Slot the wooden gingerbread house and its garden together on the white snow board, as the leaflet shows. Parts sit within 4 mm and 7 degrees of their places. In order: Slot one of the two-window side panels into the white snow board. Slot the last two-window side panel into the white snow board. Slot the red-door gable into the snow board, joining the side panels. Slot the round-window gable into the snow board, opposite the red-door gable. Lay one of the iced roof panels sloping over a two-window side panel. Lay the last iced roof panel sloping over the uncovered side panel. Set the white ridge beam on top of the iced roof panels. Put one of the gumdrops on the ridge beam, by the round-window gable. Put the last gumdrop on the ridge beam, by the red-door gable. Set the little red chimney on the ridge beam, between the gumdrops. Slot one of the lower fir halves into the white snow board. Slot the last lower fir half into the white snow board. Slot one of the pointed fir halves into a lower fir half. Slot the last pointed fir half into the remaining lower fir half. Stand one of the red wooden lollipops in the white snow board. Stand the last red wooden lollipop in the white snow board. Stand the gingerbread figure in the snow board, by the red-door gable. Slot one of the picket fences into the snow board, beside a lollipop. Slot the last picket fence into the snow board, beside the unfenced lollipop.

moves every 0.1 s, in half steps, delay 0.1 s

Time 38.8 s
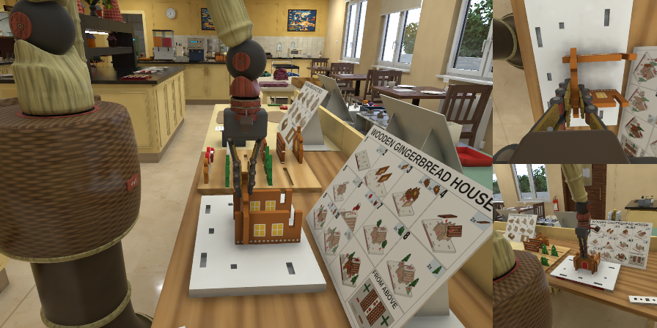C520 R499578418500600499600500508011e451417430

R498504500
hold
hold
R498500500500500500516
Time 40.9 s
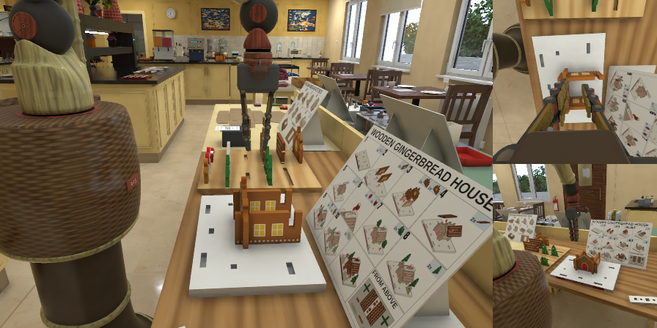C520 R509553442501600499600499508027e440404445

R535494603
R535496603
R535494603
R537492602
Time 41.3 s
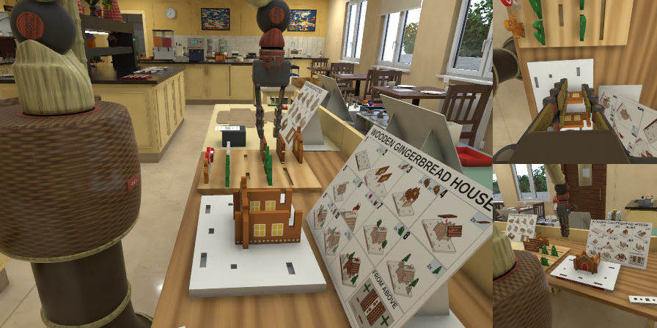C520 R517552464500600499600500507027e445407455

R537494602
R538496604502502498500
R538494604
R535494603
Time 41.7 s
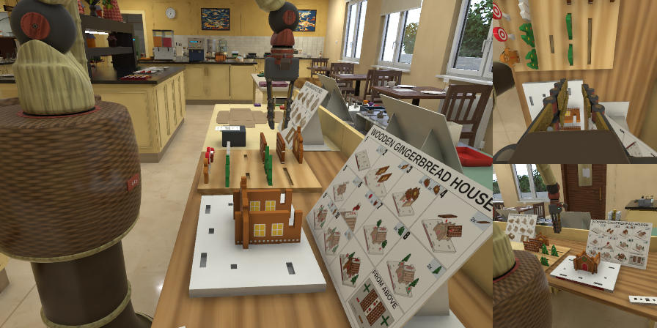C520 R526551487500600499600500506027e450412466

R535494603
R537494600
R537494600504500499500
R537494602
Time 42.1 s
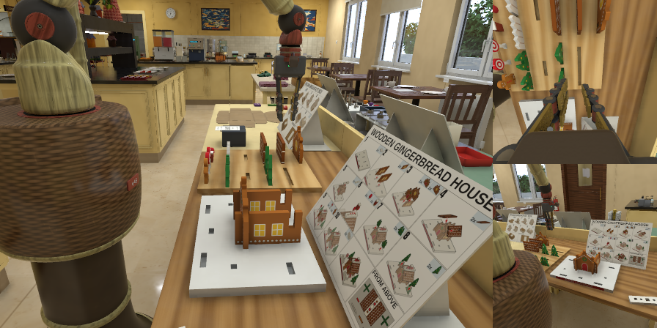C520 R535551510500600499600500506027e456419477

R537494602
R535494603
R535494601502502498500
R537494600
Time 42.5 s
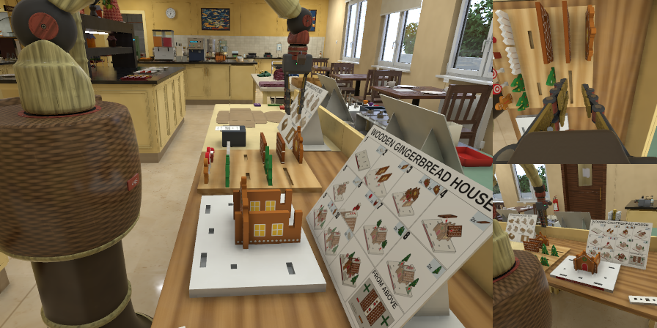C520 R543550533500600499600500505027e461429489

R537496598
R533512593
R528530580
R517552549
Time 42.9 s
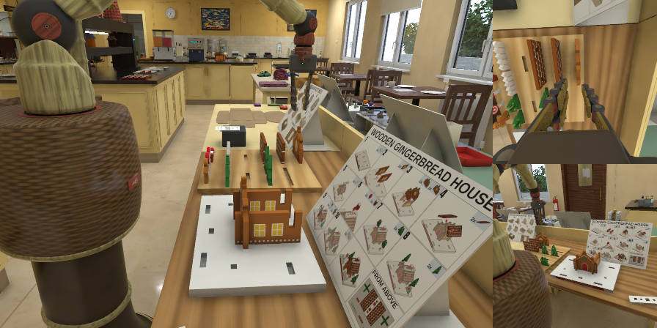C520 R551553554500600499600500505027e467446501

R507560521
R498538502
R497508497
hold
